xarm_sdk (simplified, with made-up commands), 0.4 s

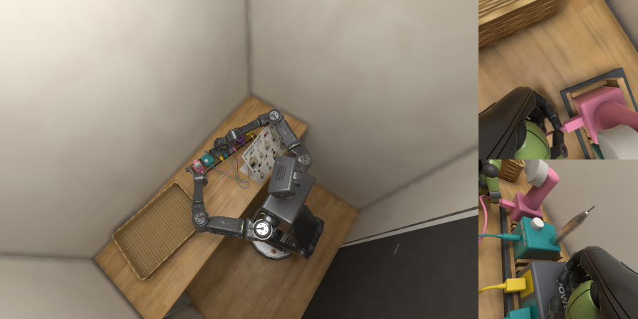R 612 -141 78, 12 2 -99, 82 55 11, 10, tips 17 29 107, 18 64 108, 6 44 74, -10 40 66, -22 39 60. L 599 61 44, 16 -77 -61, -22 -63 74, 0, tips 17 -38 106, 19 -52 108, 7 -45 62, -10 -43 55, -22 -42 50. Base. Camera -13 377 1449, 30 -34 -89, -84 -54 -7
right.set_servo_cartesian([612.1, -140.6, 78.1, 173.6, 3.2, 123.5])
right.set_gripper_position(90)
right.move_thumb(17.0, 28.7, 106.8)
right.move_index(17.6, 64.0, 107.7)
right.move_middle(6.1, 43.6, 73.7)
right.move_ring(-9.6, 39.7, 65.6)
right.move_little(-21.5, 39.3, 59.6)
left.set_servo_cartesian([599.2, 61.4, 43.5, 129.6, -15.5, -0.9])
left.set_gripper_position(0)
left.move_thumb(16.8, -38.0, 106.1)
left.move_index(19.5, -52.1, 107.9)
left.move_middle(6.7, -45.4, 62.4)
left.move_ring(-9.8, -43.1, 55.4)
left.move_little(-21.8, -42.0, 50.4)
base.move(0.0, 0.0, 0.0)

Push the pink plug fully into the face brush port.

right.set_servo_cartesian([605.4, -137.8, 88.5, 174.1, 3.6, 122.6])
right.set_gripper_position(85)
right.move_thumb(17.2, 29.5, 105.8)
right.move_index(17.3, 63.7, 107.6)
right.move_middle(5.7, 44.1, 73.5)
right.move_ring(-9.6, 40.0, 65.1)
right.move_little(-21.4, 39.3, 59.7)
left.set_servo_cartesian([600.3, 61.3, 43.2, 129.5, -15.5, -0.9])
left.set_gripper_position(83)
left.move_thumb(16.8, -26.2, 107.1)
left.move_index(17.1, -68.0, 107.8)
left.move_middle(6.7, -44.1, 70.7)
left.move_ring(-9.8, -41.0, 61.7)
left.move_little(-20.9, -40.0, 54.6)
